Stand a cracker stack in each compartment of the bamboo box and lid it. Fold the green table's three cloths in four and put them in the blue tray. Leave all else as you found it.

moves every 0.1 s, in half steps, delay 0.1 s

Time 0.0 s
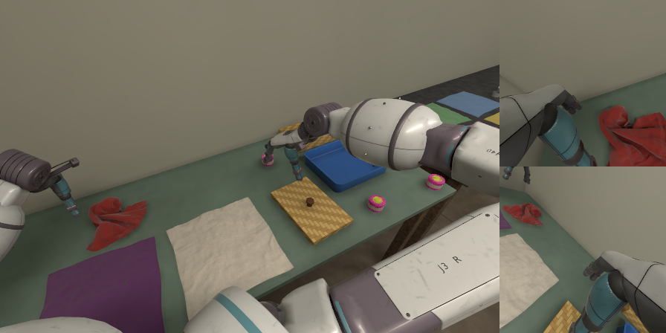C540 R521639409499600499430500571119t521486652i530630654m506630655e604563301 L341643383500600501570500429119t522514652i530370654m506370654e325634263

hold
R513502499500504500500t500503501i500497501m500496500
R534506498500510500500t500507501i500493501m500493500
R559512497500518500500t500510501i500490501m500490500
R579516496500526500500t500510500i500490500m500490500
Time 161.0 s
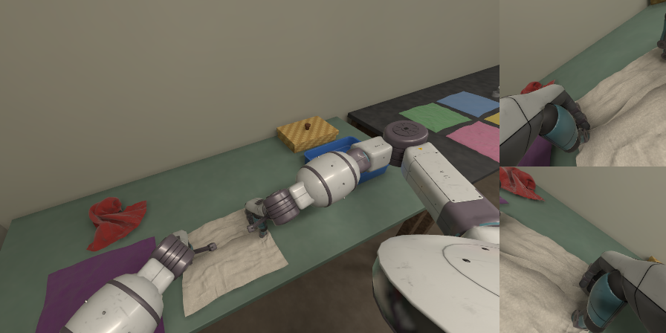C540 R497689383500600499454501589050t521523653i530593655m506593654e614615405 L437688354499600501546501411000t522450652i531433655m506437652e406622222

hold
hold
Ri500500499m499501501
hold
hold
hold
Rm500501501
hold
hold
hold
Rm501501501
hold
hold
hold
Rm500502500
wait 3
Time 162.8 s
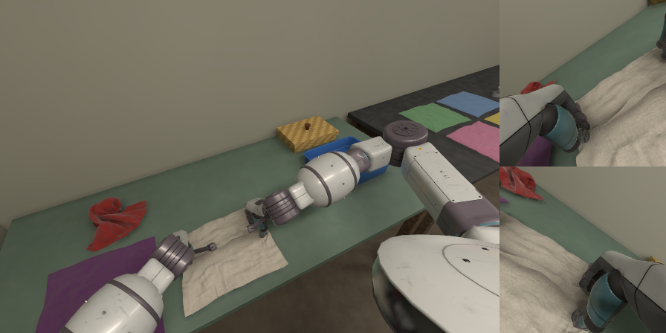C540 R497689383500600499454501589050t521523653i530593654m506594654e614615405 L437688354499600501546501411000t522450652i531433655m506437652e406622222

Rt500500501i500500501m500501501
hold
Rt500499501
hold
Ri499501500
Rm499501501
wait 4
Rt500499500i501500500
Rt500499499
Rm500501501
hold
hold
Rt500501500
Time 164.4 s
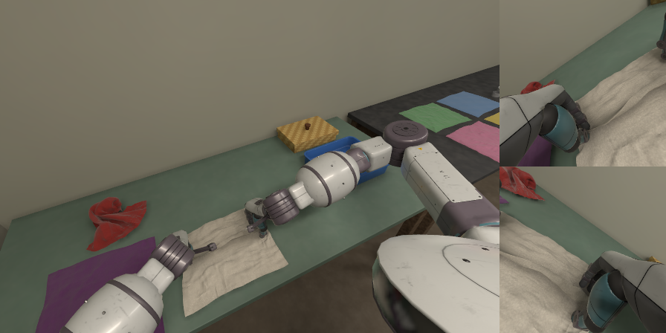C540 R497689383500600499454501589050t521523653i530593655m506593655e614615405 L437688354500600501546501411000t522450652i531433655m506437652e406622222

Rm501501500
Ri500501499
Ri500498499m500498500
Rt500504500i500495500m500495500
Ri500496500
Rt500504500i500496500m500496500
Rt500504500i500496500m500496500
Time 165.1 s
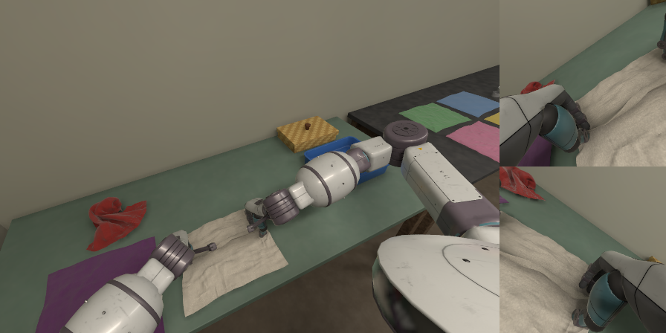C540 R497689383500600499454501589044t521525653i530590654m506589654e614615405 L437688354500600501546501411000t522450652i531433655m506437652e406622222

Rm500496500
Rt500504500i500496500m500496500
Rt500504500i500496500m500496500
Ri500496500m500496500
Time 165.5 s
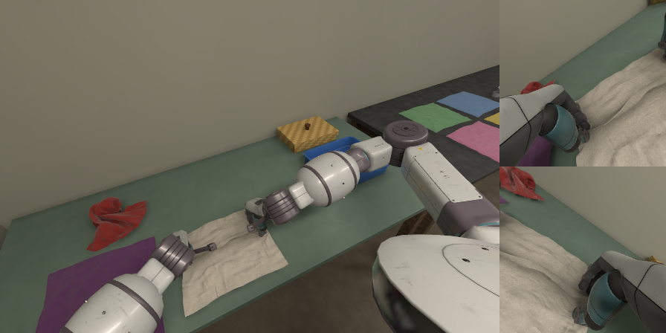C540 R497689383500600499454501589036t521529653i530587654m506584654e614615405 L437688354500600501546501411000t522450652i531433655m506437652e406622222

Rt500504500i500495500m500496500
Rt500504500m500496500
Rt500504500i500495500m500496500
Rt500504500i500494500m500496500
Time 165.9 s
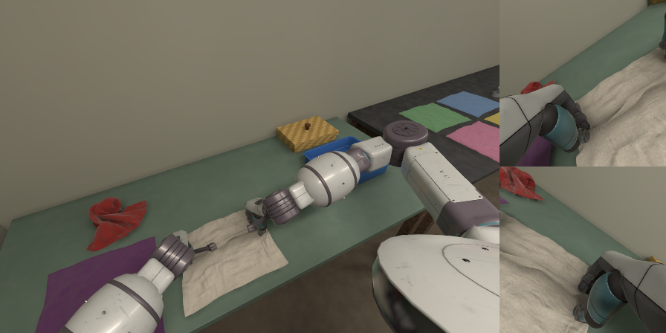C540 R497689383500600499454501589028t521533653i530583655m506579654e614615405 L437688354500600501546501411000t522450652i531433655m506437652e406622222

Rt500504500i500494500m500496500
Rt500504500i500493499m500496500
Rt500504500i500492499m500496500
Rt500504500m500496500
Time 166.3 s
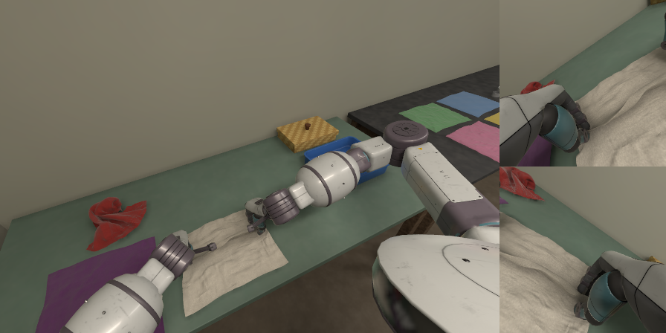C540 R497689383500600499454501589018t522538653i530578655m506574654e615615405 L437688354500600501546501411000t522450652i531433655m506437652e406622222

Rt500504500i500495500m500496500
Rt500504500i500495500m500496500
Rt500505500i500495500m500496500
Rt500505500i500494500m500496500
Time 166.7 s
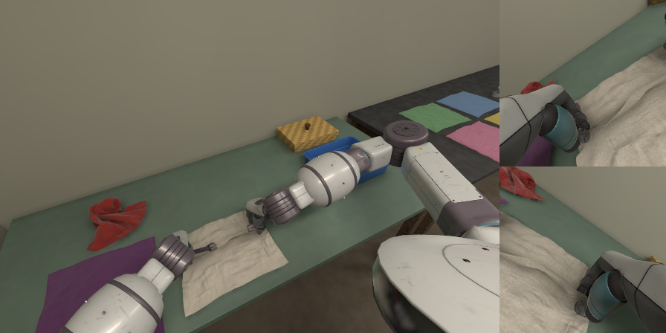C540 R497689383500600499454501589009t522541653i530573655m506569654e615615405 L437688354499600501546501411000t522450652i531433655m506437652e406622222

Rt500505500i500493499m500495500
Rt500505500i500492499m500495500
Rt499505500i500493499m500495500
Rt499506500i499493499
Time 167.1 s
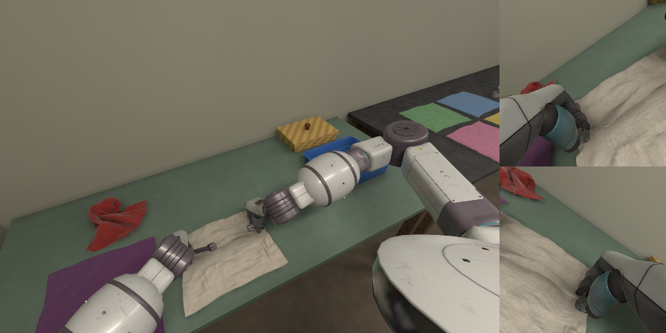C540 R497689383500600499454501589000t522546654i530567655m506565655e615615405 L437688354499600501546501411000t522450652i531433655m506437652e406622222

Rt500507498i499494498
Rt501517494i499487495m500493496
Rt502526490i499481493m501489495
Rt503528489i499480492m501489495
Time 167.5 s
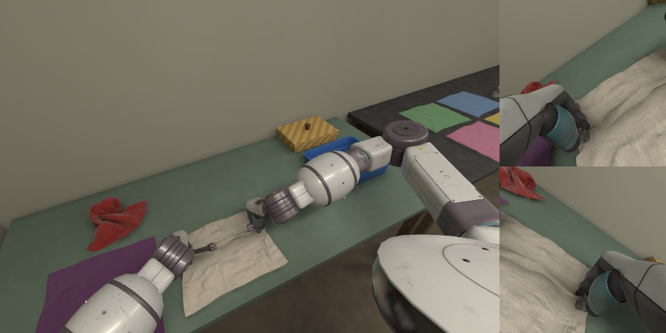C540 R497689383500600499454501589000t522547654i530566656m506564655e614615405 L437688354500600501546501411000t522450652i531433655m506437652e406622222

hold
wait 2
Rt503527490
L500500500
R502502501 L500496500
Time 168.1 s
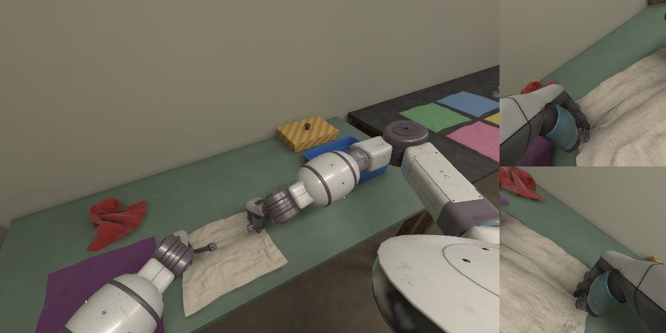C540 R497689383500600499454502589000t521548654i533562655m506563655e614615405 L437688354499600501546501411000t522450652i531433655m506437652e406622222

R502494501 L499490502
R500484500 L499482502
R500476500 L500476500
R500474500 L501474498
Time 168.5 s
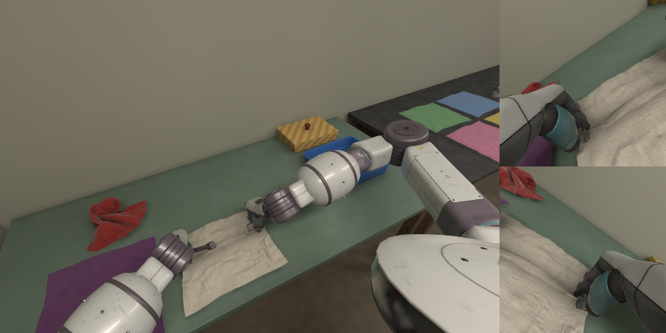C540 R497687383501600498454502589000t521548654i533563655m506563655e615614405 L437686354500600501546501411000t522450652i531433655m506437652e405622222

R500474500 L500476500
R498474499e498480499 L499476502
R498474499 L500476500
R500474500 L500476500
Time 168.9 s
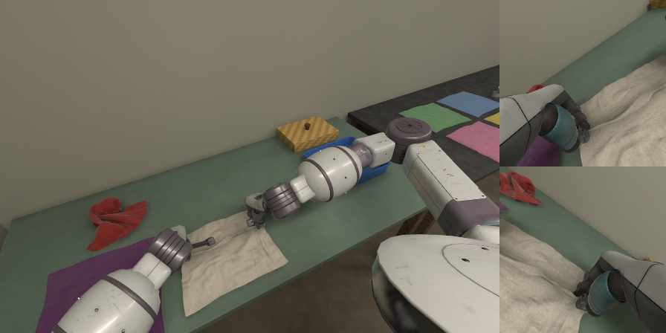C540 R497682383500600499454501589000t521548654i533563655m506563655e615612405 L437680354499600501546501411000t522450652i531433655m506437652e405620222

R501474498 L500476500
R500472500 L500476500
R500474500 L500476500
R500476500 L500478500e501484503
